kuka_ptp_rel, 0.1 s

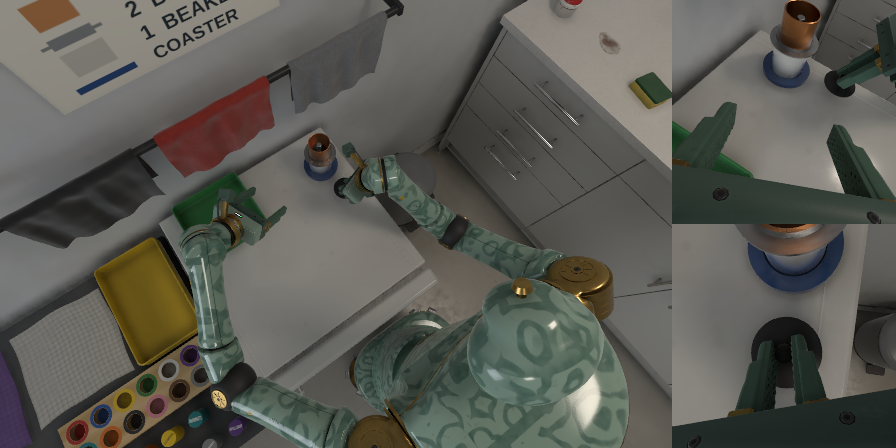R joints 57 -3 -26 96 139 141 139, 607 -55 906, 44 15 -89, 33 -94 0, 14. L joints 75 38 -39 84 119 -86 -10, 644 154 1009, 31 -76 -57, -93 -38 1, 80. Torso joints 230. Base. Camera 299 198 1795, 25 -18 -95, -57 -82 0

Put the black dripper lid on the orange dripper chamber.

R: PTP_REL {A1 2.72, A2 0.56, A3 -0.58, A4 -0.40, A5 -0.34, A6 3.19, A7 -1.08}
R: GRIP(11.7)
